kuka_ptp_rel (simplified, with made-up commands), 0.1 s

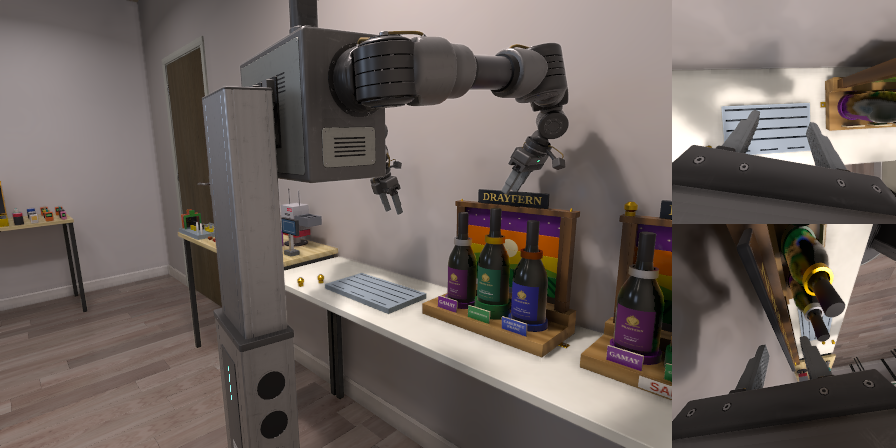R joints 93 7 -103 44 -66 37 35, 666 -65 395, -8 49 -87, -99 -16 0, 44. L joints 96 46 -117 118 -59 -25 -28, 514 296 309, 34 -3 -94, -9 -100 0, 66. Torso joints 911. Base. Camera -370 -844 542, 49 85 -19, 86 -50 -4

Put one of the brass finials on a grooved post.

R: PTP_REL {A1 0.68, A2 -0.19, A3 -0.17, A4 -0.33, A5 -0.51, A6 0.62, A7 -0.08}
L: PTP_REL {A1 -0.02, A2 -0.03, A3 0.00, A4 -0.10, A5 0.03, A6 0.05, A7 -0.06}
